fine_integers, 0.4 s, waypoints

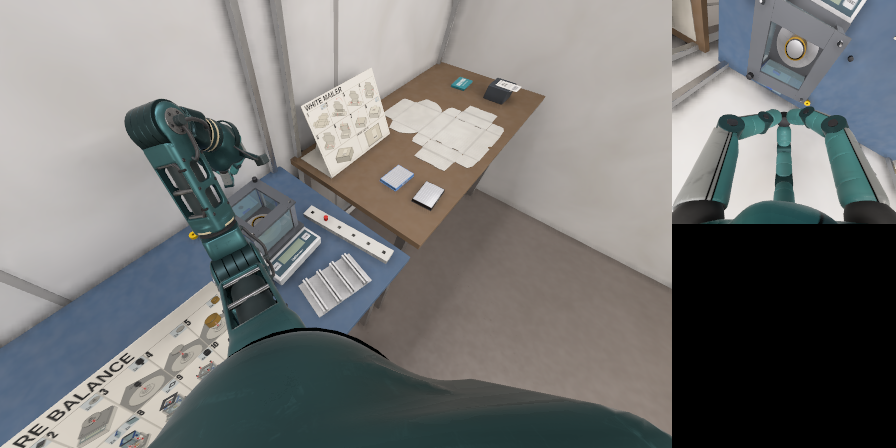R 625 80 346, 36 9 -93, -47 88 -10, 10, tips 0 -13 151, 11 6 151, -12 7 151. Base. Camera 100 -23 781, 56 -18 -81, -30 -95 0
62492,8036,34576,-6898,26687,-33,991,0,-1252,15120,1115,644,15148,-1245,719,15146,0,0,0

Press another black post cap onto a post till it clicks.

63604,-4455,25059,-5596,30382,106,0,-100,51,14418,-591,-160,14148,649,-678,13846,26,0,-3
